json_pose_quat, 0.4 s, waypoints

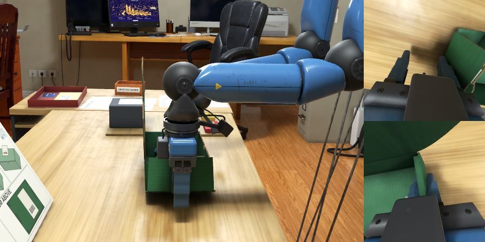R 526 -107 26, 56 1 -83, 2 -100 0, 14. L 492 230 46, 0 0 -100, 2 -100 0, 58. Base. Camera 543 1072 421, -6 -96 -26, -100 6 2
{"right": {"position": [0.526, -0.107, 0.026], "rotation": [0.002, -0.956, -0.008, -0.294], "gripper": 0.014}, "left": {"position": [0.492, 0.230, 0.046], "rotation": [0.002, -1.000, -0.011, -0.002], "gripper": 0.058}, "base": [0.000, 0.000, 0.000]}

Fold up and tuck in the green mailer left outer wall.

{"right": {"position": [0.525, -0.108, 0.017], "rotation": [0.003, -0.954, -0.007, -0.301], "gripper": 0.011}, "left": {"position": [0.494, 0.198, 0.074], "rotation": [-0.002, -1.000, -0.011, -0.002], "gripper": 0.060}, "base": [0.000, 0.000, -0.001]}
